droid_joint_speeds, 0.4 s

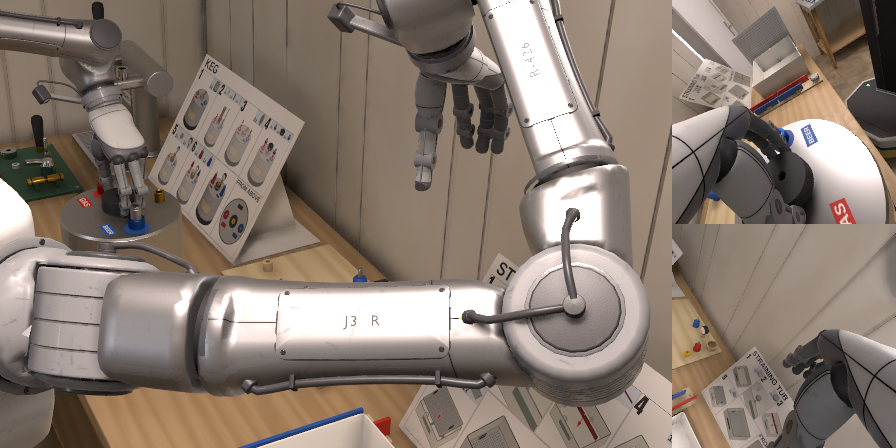R joints 62 86 -16 112 -93 99 -139, 499 -332 539, 0 0 -100, 100 0 0, 104, tips 9 -10 133, 25 112 135, 7 113 135, -11 113 131. L joints 80 67 -87 81 137 -71 -87, 631 327 227, 0 1 -100, 27 96 1, 58, tips 12 -13 134, 26 -87 136, 6 -88 136, -11 -47 60. Torso joints 767. Base. Camera -367 -785 980, 73 50 -48, 58 -82 3

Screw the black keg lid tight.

[0.00, 0.00, 0.00, 0.00, 0.00, 0.00, 0.00, 0.00, 0.000, 0.000, 0.000, 0.000, 0.000, 0.000, 0.000, 0.000, 0.000, 0.000, 0.000, 0.000, 0.44, 0.38, -0.81, 0.88, -0.60, 1.58, 2.02, 0.37, 0.000, 0.001, -0.001, 0.000, -0.005, 0.000, 0.000, -0.005, 0.000, 0.000, 0.005, 0.019, 0.000, 0.000, 0.000, -0.002]
